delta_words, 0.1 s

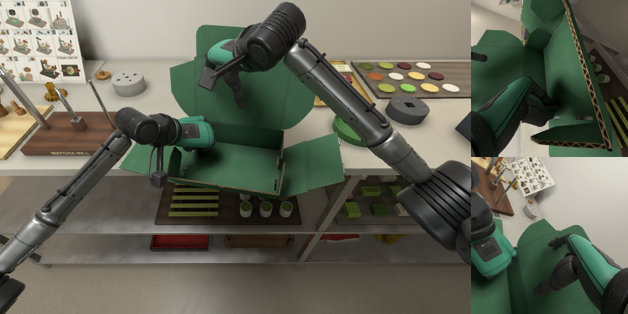R -23 270 454, 0 93 36, -62 -28 73, 94, tips 15 -8 124, 24 102 126, 7 100 125, -10 40 67, -21 39 60. L -93 435 427, -10 85 51, -97 2 -24, 0, tips 7 -33 124, 20 -44 123, 7 -45 121, -10 -44 55, -22 -41 51. Base. Head 0 41. Camera 1305, 0 74 67, 100 0 0

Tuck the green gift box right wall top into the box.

R right 6 down 13 away 27 tipaway 0 open 2t500500500i500501500m499502500r500500499l500500500 L right 1 down 13 away 1 tipnear 1 tipright 1t511465486i499510495m498508496r500500500l501501501
